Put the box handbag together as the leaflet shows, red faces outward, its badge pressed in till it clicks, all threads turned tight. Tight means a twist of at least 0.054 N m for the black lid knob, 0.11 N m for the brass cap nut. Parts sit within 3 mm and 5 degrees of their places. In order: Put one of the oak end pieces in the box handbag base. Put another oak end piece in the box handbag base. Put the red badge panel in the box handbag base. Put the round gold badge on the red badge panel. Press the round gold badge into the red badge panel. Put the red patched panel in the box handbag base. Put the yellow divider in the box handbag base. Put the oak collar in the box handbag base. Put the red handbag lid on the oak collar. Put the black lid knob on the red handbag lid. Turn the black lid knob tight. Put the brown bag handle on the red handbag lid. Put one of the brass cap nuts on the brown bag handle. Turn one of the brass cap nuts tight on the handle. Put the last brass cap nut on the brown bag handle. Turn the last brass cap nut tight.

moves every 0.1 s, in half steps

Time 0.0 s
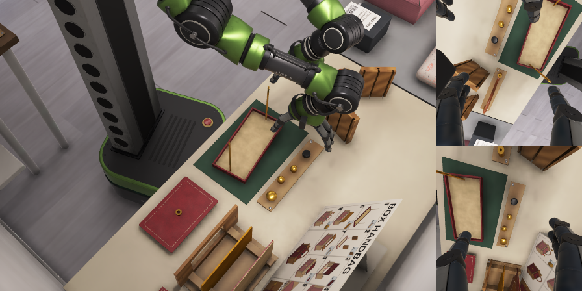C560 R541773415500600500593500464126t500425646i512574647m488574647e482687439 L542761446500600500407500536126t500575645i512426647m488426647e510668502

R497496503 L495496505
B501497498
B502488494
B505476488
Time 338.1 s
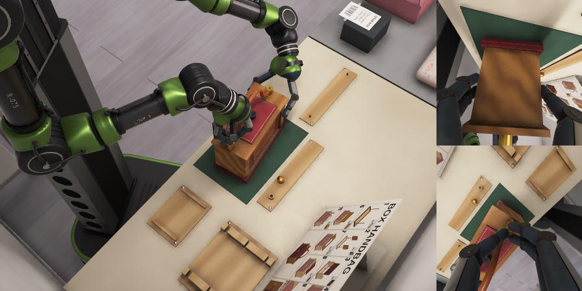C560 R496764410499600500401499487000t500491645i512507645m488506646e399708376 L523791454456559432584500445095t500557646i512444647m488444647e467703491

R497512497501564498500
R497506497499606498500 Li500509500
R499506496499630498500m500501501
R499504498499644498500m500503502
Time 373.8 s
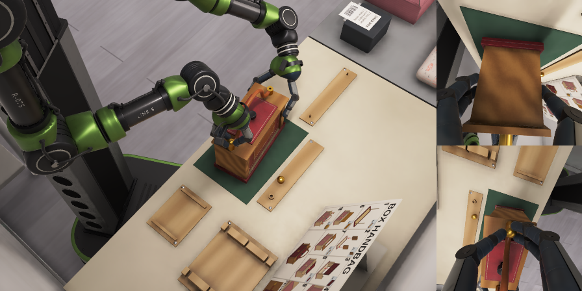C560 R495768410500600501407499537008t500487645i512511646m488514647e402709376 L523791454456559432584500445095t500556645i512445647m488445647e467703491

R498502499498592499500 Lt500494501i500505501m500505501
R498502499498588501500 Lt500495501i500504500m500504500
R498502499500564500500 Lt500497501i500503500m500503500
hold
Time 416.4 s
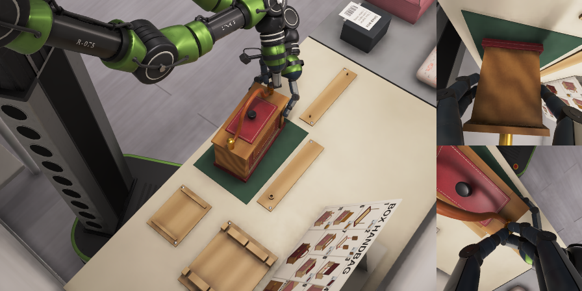C560 R523764454500600503485498599000t500491645i512506645m488504645e455687417 L523791454455559433583500445094t500556646i512445647m488445647e469702492

R495488491496578501500
R496484493496508501500
R497486497498436501500t500499501i500499500m500496498 L498498499500500500500i500509500
R498492499500386500500m500495497 Li500510500m500510500
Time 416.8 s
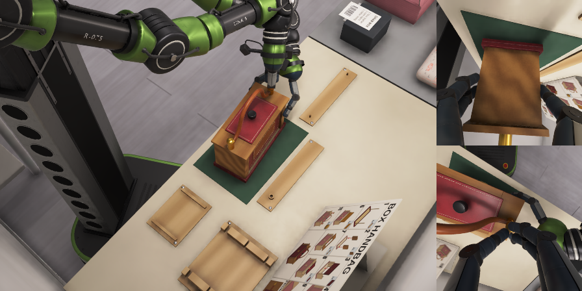C560 R523763453500600501505499600000t500491645i512506645m488510647e457685418 L523791454455559433583500445094t500556646i512444647m488444647e468703491

R499496498500360500500m500496498 Lt500489500
R501496498498352499500
R501496498497348497500 Lt500490501i500508501m500508501
R500496500499346496500 Lt500492501i500506501m500506501
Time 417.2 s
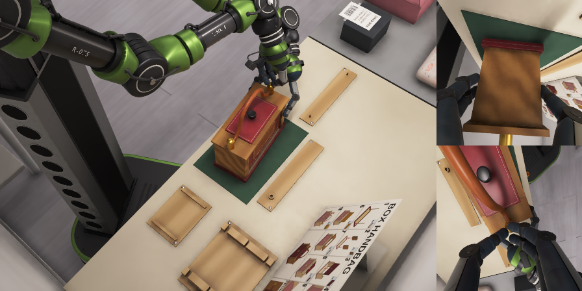C560 R523763453498600501431498572000t500490646i512506645m488506645e446695411 L523791454455558433583500445094t500556645i512445646m488445647e469702492

R498498501501346496500 Lt500494501i500504501m500504501
R499498502501350498500 Lt500496500i500504500
R501498502501354498500 Li500505500
R502500501503378495500 L498498499t500492501i500507501m500507501
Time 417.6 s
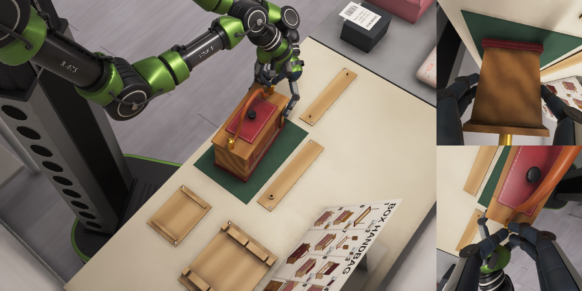C560 R523763454498600499400498495000t500490646i512506645m488506645e437701402 L523791454455559433583500445095t500557645i512444646m488444647e469702492

R502510501503422495500 Lt500492501
R500514500503480497500 Lt500494501i500505500m500505500
R499512498502546499500
R497506497502594499500 Lt500494501
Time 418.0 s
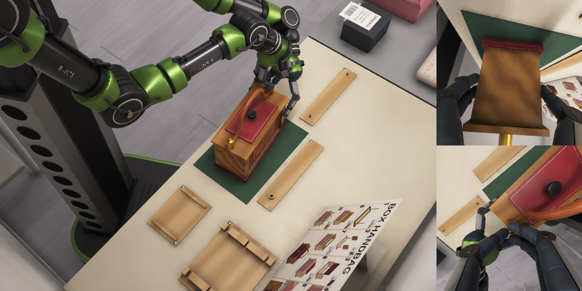C560 R524764454500600499406499467000t500490646i512506645m488506645e436702399 L523791454455559433583500445095t500556645i512444646m488444647e469702492

R496506495502626499500i500501501
R498504494499644498500i500503501 Lt500494501
R498504494499652498500t500502500i500505502 Lt500495501i500504501m500504501
R498504494498656499500t500502499i500506502 Lm500503501
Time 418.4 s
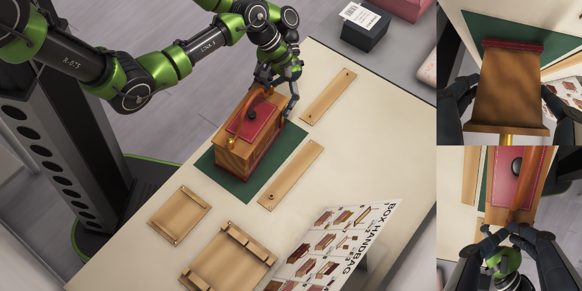C560 R523764454499600501410498543000t500490646i512505645m488507645e441698406 L523791454455559433583500445095t500557646i512444646m488444647e469702492

R496502493498656499500t500503499i500507503m500499501
R496504493498656499500i500508504m500498501 L498498499t500492501i500506501m500507501
R494504493496656501500 Lt500488501i500510501m500510501
R492500494496644501500t500499500i500497499m500498499 Lt500486500i500511500m500511500
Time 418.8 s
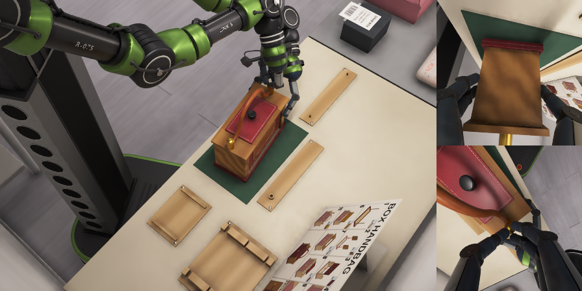C560 R524765453501600502475498597001t500492645i512512648m488507647e453689416 L523791454455559433583500445095t500556646i512444647m488445647e469702492

R492490492497602503500t500498501m500497497
R492482492496558501500t500497501m500497496 Li500511501
R492482494t500497502i500494497m500496496 Lt500490501i500508501m500509501
Rt500499500i500495497m500499499 Lt500493501i500506501m500506501
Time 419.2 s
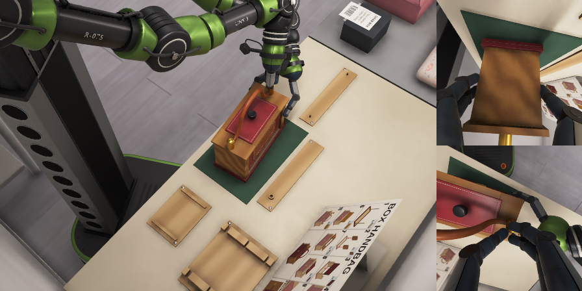C560 R523763453501600500519499598000t500489646i512506646m488504643e459683419 L523791454455559433583500445094t500555645i512444646m488444647e468703491

Rt500501500i500499499m500501502 Lt500496501i500505501m500505501
Rt500502499m500502502 Lt500497500i500503500m500504500
Ri500502501m500502502 Lt500495500i500504500
Rm500501501 Lt500492501i500506501m500506501
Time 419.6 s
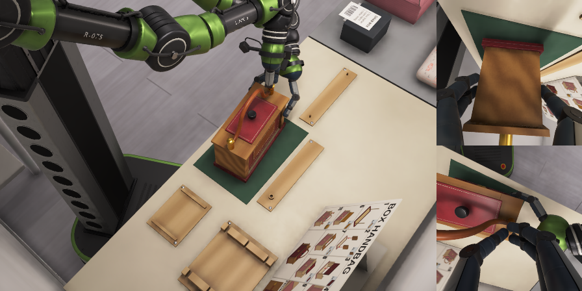C560 R523762453501600500520500598000t500491646i512505645m488506645e460683419 L523791454455558433583500445096t500557645i512444646m488444647e468702492

Li500506501m500506501
Lt500494501i500504501m500505501
Lt500496500m500504500
Lt500494501i500506501m500506501
Lt500492501i500507501m500507501
hold
Li500507500
Lt500491500m500507500
R499498498500488500500 Lt500490501
R502498499500446500500 Lt500491501
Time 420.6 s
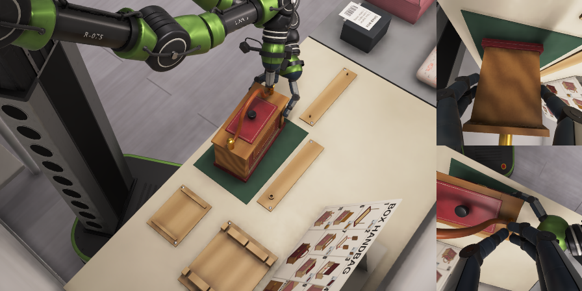C560 R523762453500600500517500599000t500491645i512506645m488506646e459683419 L523791454455559433583500445095t500556645i512444646m488444647e468702492

R502500501502400499500 Lt500493501i500506501m500506501
R502500499500368500500 Lt500495501i500504501m500505501
R501498498500354500500 Lt500496501m500504501
R501498498499350498500
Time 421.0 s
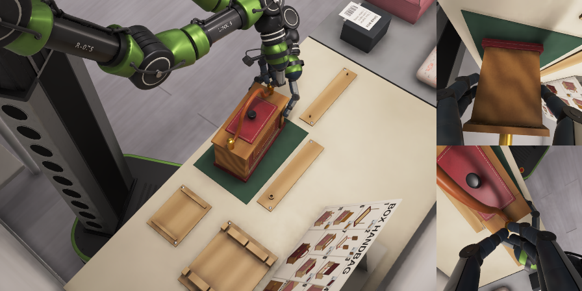C560 R524763453499600501448498585000t500491645i512506645m488506645e450691414 L523791454455559433583500445096t500557646i512444647m488444647e468702492

R499498498499348498500 Lt500491501i500507501m500507501
R500498500499346496500 Lt500487501i500510501m500510501
R500496500501348496500 Lt500485500i500511500m500511500
R501496502501352496500
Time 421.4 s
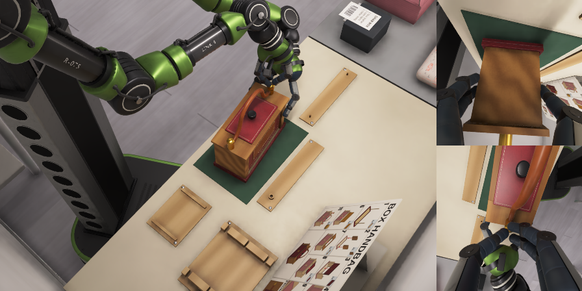C560 R524763454498600500401498516000t500491645i512506645m488506646e440699405 L523791454455558433583500445094t500556646i512445647m488445647e468702492

R501498502503362495500 Lt500487500
R501506502503398495500 Lt500490501i500508501m500508501
R501514502503446497500 Lt500493501i500505501m500506501
R499514498504514499500 Lt500496501i500504501m500504501
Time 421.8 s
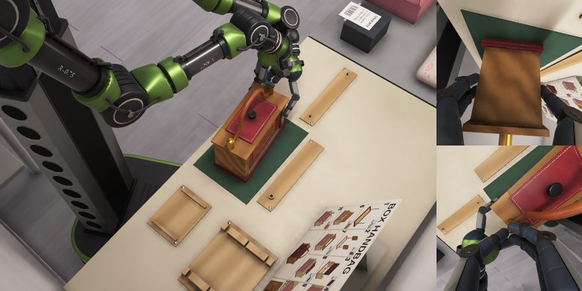C560 R524764454499600499407499464000t500491645i512506645m488506645e436702399 L523791454455559433583500445095t500556645i512444647m488444647e468702492

R499510496502572499500 Li500503500m500504500
R496506495500614500500 Li500504500
R498506494500638500500i500502502 Lt500492501i500506501m500506501
R498504494499650498500i500506504m500499500 Lt500490501i500506501m500506501
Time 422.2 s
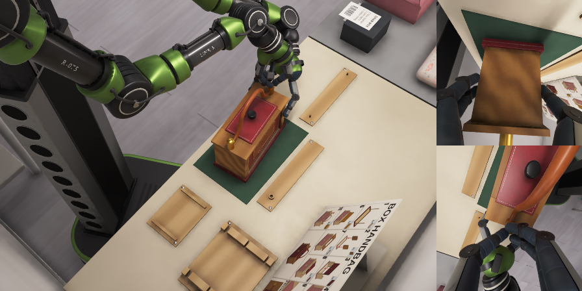C560 R524765454498600501403498523000t500491645i512502643m488507646e439700403 L523791454455559433583500445095t500557646i512445647m488445647e469702492

R498502492499654498500i500509505
R496502493498656499500i500512505m500497499 Li500507500m500507500
R494504493498656499500t500501500i500516506 Lt500490500i500508500m500508500
R492504494496656499500
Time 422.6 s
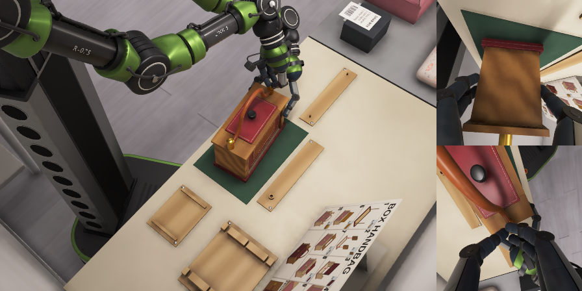C560 R524765453500600502454498589000t500491645i512502643m488505645e449693413 L523791454455559433583500445094t500556645i512444646m488444647e469702492

R493502496496654501500 Lm500508501
R493496496496626501500 Lt500493501i500506501m500506501
R493486496496578501500 Lt500495501i500504501m500505501
R495484497498508501500 Lt500497501i500503501m500504501
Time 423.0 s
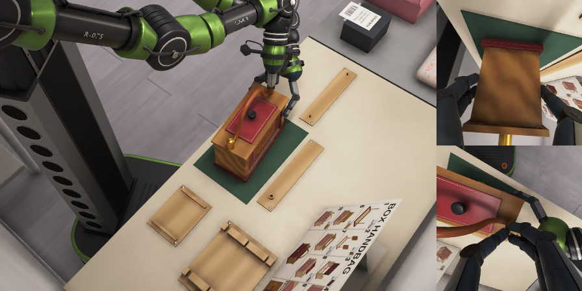C560 R523764453500600501515499599000t500491645i512511647m488504645e460682419 L523791454455558433583500445095t500556645i512444646m488444647e468702492

R498488499500438500500t500499500i500500501m500502501 Lt500498500i500503500m500503500
R499492498500386500500i500493497 Lt500496500i500505500m500505500
R499494496500360500500i500492497 Lt500491501i500508501m500508501
R499496496498350499500
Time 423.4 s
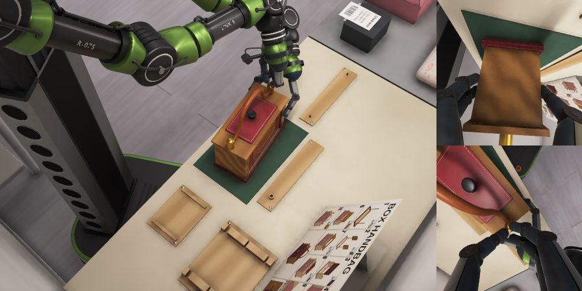C560 R524763453499600502457498590000t500490646i512507646m488506646e452690415 L523791454455559433583500445095t500556645i512444646m488445647e468703492

R501496498499348498500 Lt500493501i500505501m500505501
R500498500499348496500 Lt500495500i500504500m500504500
R501498502501348496500 Li500505500m500505500
R499498502501350496500 Lt500493500i500506500m500506500
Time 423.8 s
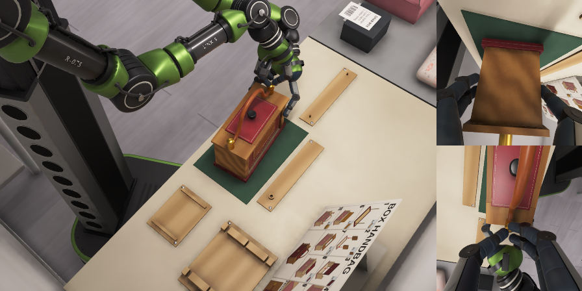C560 R524763454498600500404498526000t500490646i512507646m488506646e441699406 L523791454455558433583500445095t500556645i512444646m488444647e468702492

R501496502501354498500 Lt500494501i500505501m500505501
R501500502503378495500 Lt500496501i500503500m500503500
R502510501503422497500 Lt500497501m500502500
R500516500503480497500 Li500502500
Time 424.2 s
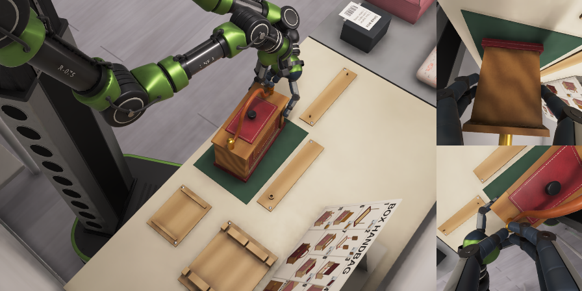C560 R524764454499600499406499465000t500490646i512507646m488506646e437702399 L523791454455559433583500445096t500557645i512444646m488444647e468702492

R499514496502544499500 Li500503501
R496508495502594499500 Li500504501m500503501
R496506495500628500500 Lt500495501i500505501m500504501
R498506494500644500500 Lt500493501i500506501m500505501
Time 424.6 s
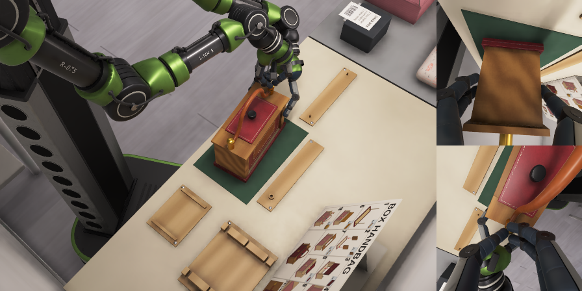C560 R524764454498600501401498513000t500490646i512504645m488505644e438701402 L523791454455559433583500445096t500557646i512444647m488444647e469702492

R499504496499652498500i500504501m500503502 Lt500491501i500507501m500507501
R498504494498654499500t500501500i500506502m500504503 Lt500489501i500508501m500508501
R498504494498656499500i500507503m500506504
R496504495496656499500i500508504m500507505 Li500509500
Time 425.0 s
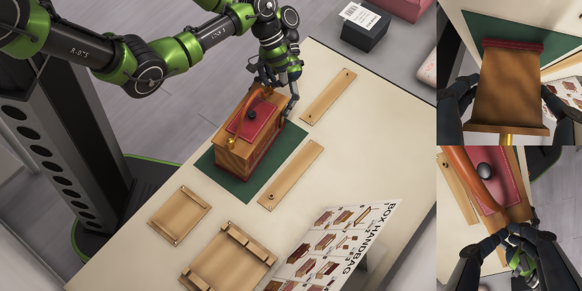C560 R524764453499600503445497583000t500491646i512506645m488505645e447694411 L523791454455559433583500445095t500556646i512445647m488445647e469702492

R495504495496656499500
R495502495496646501500
R496494493494604502500i500496498m500501499
R494482493496546501500t500499500 Lt500491501i500507501
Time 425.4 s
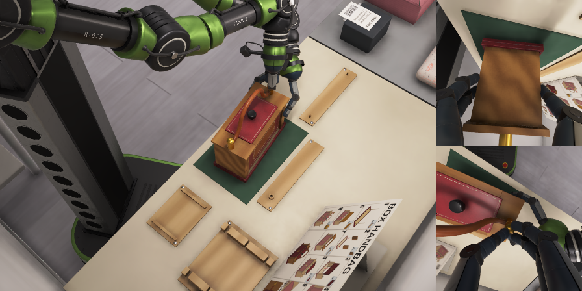C560 R524764453500600501514499599001t500492645i512511647m488508647e459683419 L523791454455558433583500445094t500556646i512444646m488445647e469702492

R495482495498470501500i500494497 Lm500507501
R497486497500410500500i500493496 Lt500492500m500507500
R499494498500370500500i500497499
R501496498499354498500i500500501 Lt500491500i500509500m500508500
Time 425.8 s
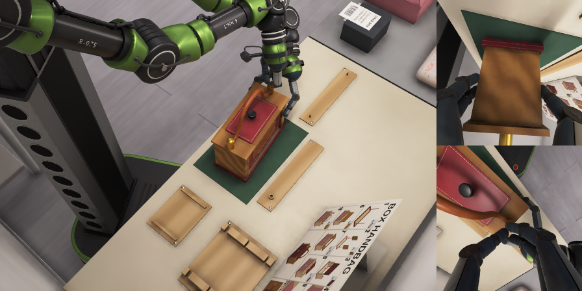C560 R524763453499600502467498594000t500491645i512504644m488506645e454688416 L523791454455559433583500445095t500556645i512444647m488445647e468703492

R502498499499348498500i500502501 Lt500491501i500507501m500507501
R500498500499348498500 Lt500493501i500505501m500505501
R500498500499346496500i500501500 Lt500495501i500504501m500503501
R500498500501348496500 Lt500497501i500503500m500503500
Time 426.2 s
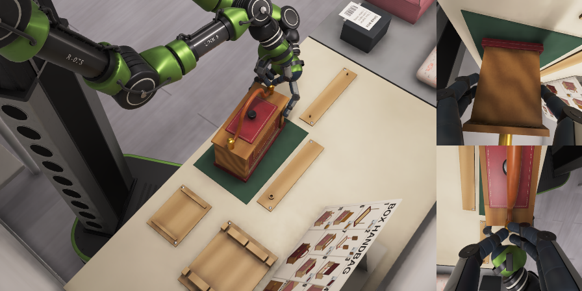C560 R524763454498600500407498536000t500491645i512506645m488506645e442698407 L523791454455558433583500445095t500556645i512444647m488444647e468702492

R500496500501352496500 Lt500496501i500505500m500504500
R501496502503362495500 Lt500492500i500507500m500507500
R501504502503398495500 Lt500489501i500508501m500508501
R502514501503448497500 Lt500490501m500507501
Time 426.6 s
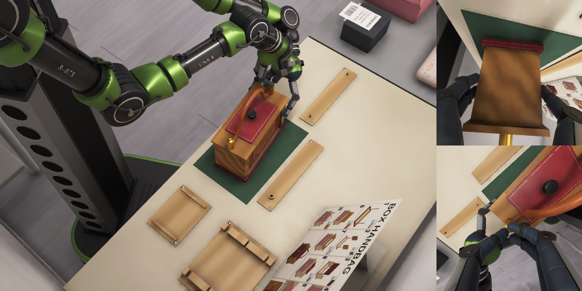C560 R524763454499600499406499467000t500491645i512506645m488506645e437702400 L523791454455559433583500445095t500556645i512444646m488445647e468702492

R499516498502514499500 Lt500493501i500505501m500505501
R497512497502572499500 Lt500495501
R497506497502612499500m500500501 Lm500505500
R499504496499638498500m500500502
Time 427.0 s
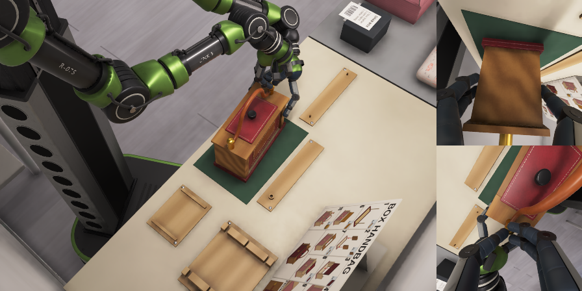C560 R524765454498600501400498503000t500490645i512506645m488505644e437701401 L523791454455559433583500445095t500557646i512444647m488445647e469702492

R499504496499648498500m500500503 Lt500491501i500507501m500507501
R501504496498654499500t500501501m500500503 Lt500490501m500507501
R498504494498656499500t500502500m500501503
R498504494496656499500t500502500m500504503 Li500507500
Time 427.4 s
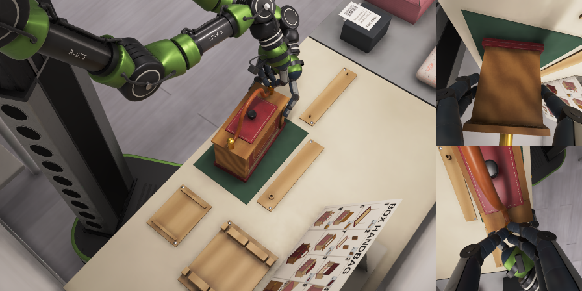C560 R523764454499600502436497577000t500491646i512506645m488503645e446695410 L523791454455559433583500445095t500557646i512445647m488445647e469702492

R496506495496656499500t500502500m500507504 Lt500489500
R496506493496656499500m500510504
R496498493496626501500t500502499m500512504
R496490493496580501500t500501498m500514504 Lt500492501i500506501m500506501
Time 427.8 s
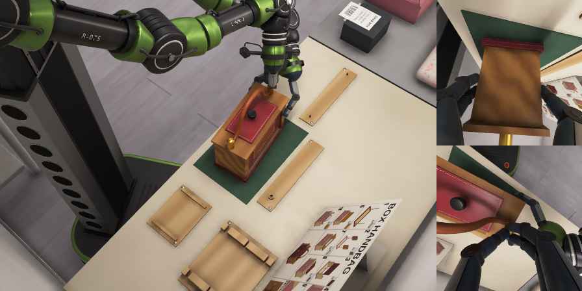C560 R523764453501600502510498600000t500492645i512506645m488510648e458684419 L523791454455558433583500445094t500556645i512444646m488445647e469702492

R496486493 Lt500494501i500505500m500505500
Lt500496501i500504500m500504500
R495488497t500498501m500491497 Lt500497500i500503500m500503500
hold
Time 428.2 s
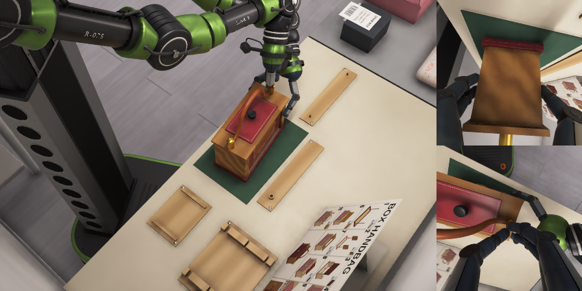C560 R523763453500600501520499598001t500492645i512506645m488512648e460682419 L523791454455559433583500445096t500557645i512444646m488444647e468703492

Rt500499501m500491497 Lt500497501
Lt500497501i500502501m500502501
Lt500498500m500501500
Lt500496500i500504500m500503500
Lt500492501i500507501m500506501
Lt500490501i500509501m500508501
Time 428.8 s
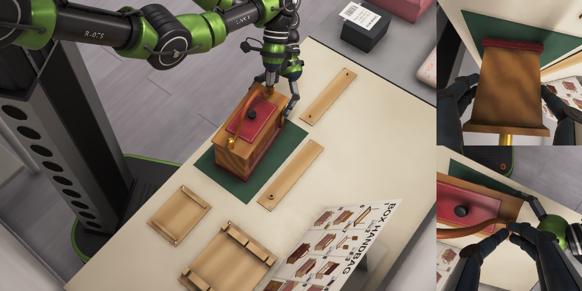C560 R523763453500600500520500598000t500491645i512506645m488506646e460682420 L523791454455559433583500445095t500556645i512444647m488444647e468702492

Lt500492501i500507501m500506501
Lt500494501i500505501
Lm500504500
Lt500495500i500505500
Lt500493500i500506500m500505500
R499498498500470500500 Lt500492501m500506501
R502500499500424500500 Lt500493501m500505501
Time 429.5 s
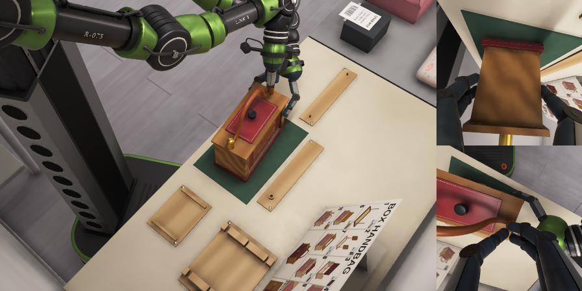C560 R523763453500600501512499599000t500491645i512506645m488506646e460682419 L523791454455559433583500445095t500556645i512444646m488444647e468702492

R502500501500382500500 Lt500495501i500504501m500504501
R500500500499358498500 Lt500497500i500503500m500503500
R499498498499350498500
R499498498499348498500 Li500504500
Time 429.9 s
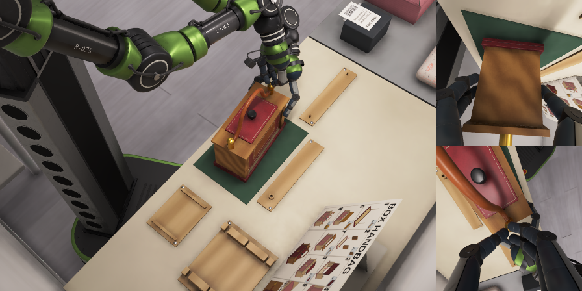C560 R524763454499600501439498579000t500491645i512506645m488506646e449692414 L523791454455559433583500445096t500557645i512444646m488444647e468702492

R500498500499346498500 Lt500496501
R500498500501346496500 Lt500497501i500503501
R501498502501350496500 Li500502501m500502501
R500496500503358495500 Lt500498500m500501500
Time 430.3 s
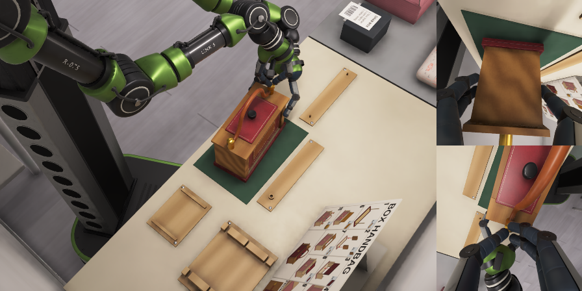C560 R524763454498600500401498516000t500491645i512506645m488506646e439700404 L523791454455558433583500445096t500557645i512444646m488444647e468702492

R501500502503380497500 Lt500495501i500504501m500503501
R501508502503420497500 Lt500491501i500507501m500507501
R501514502503476497500 Lt500490501i500508501m500508501
R499514496502540499500 Lt500490501
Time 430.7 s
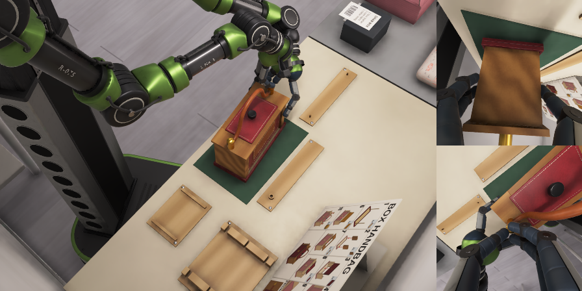C560 R524764454499600499406499466000t500491645i512506645m488506645e437702400 L523791454455559433583500445095t500556646i512444647m488444647e468702492

R497508497502590499500 Li500508500
R496506495500624500500i500501501
R498504494499642498500i500503503
R500504494499652498500i500507504 Lt500491501i500507501
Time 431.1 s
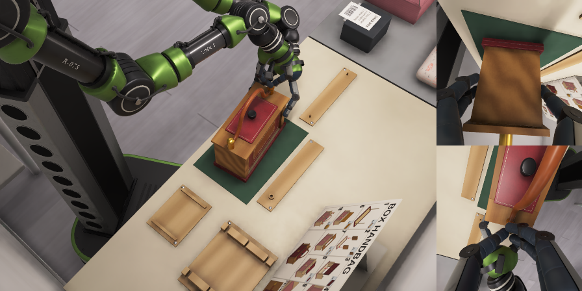C560 R524765454498600501405498531000t500491645i512502643m488507645e440700404 L523791454455559433583500445095t500556646i512445646m488445647e469702492

R498504492497656497500i500510505 Lt500492501i500506501m500506501
R496504493498656499500i500513506 Lt500493500m500505500
R492502494498656499500i500516506
R492502494498656501500i500519507 Lm500506500
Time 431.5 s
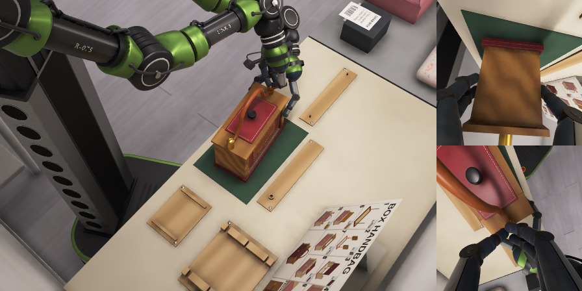C560 R524765453500600502463498593000t500491646i512502643m488506645e450691414 L523791454455559433583500445095t500556645i512444647m488444647e469702492

R490500494496648501500 Lt500493501i500506500
R493492496496606501500 Lt500495501i500505500m500505500
R493484496496552501500i500519506 Lt500497501i500503500m500503500
R495486497498478501500i500518506 Lt500497501
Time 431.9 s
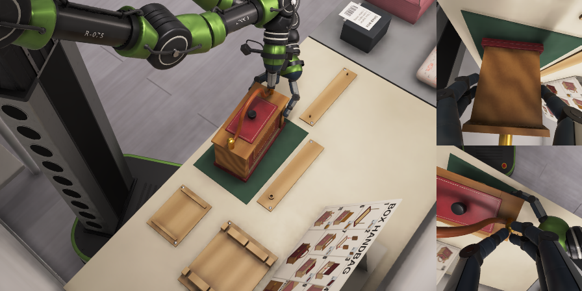C560 R524764453500600501515499599003t500491645i512515648m488506645e460682420 L523791454455558433583500445096t500557645i512444646m488444646e468702492

R499490498500416500500i500509503 Lt500498500i500502500m500502500
R499494498500374500500i500492498 Lt500497501i500503501m500503501
R499496498499354498500i500487496 Lt500495501i500505501m500504501
R499496498499348498500i500488496
